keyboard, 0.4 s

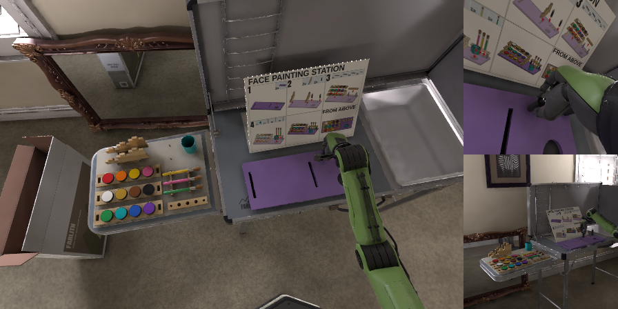R 319 836 378, 0 100 0, 20 0 98, 11, tips 11 28 124, 20 64 125, 6 45 69, -10 42 61. Base. Camera 1691, -2 91 41, 100 2 0

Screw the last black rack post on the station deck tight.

> x11 thumb 3 14 -1 index 0 -13 -3
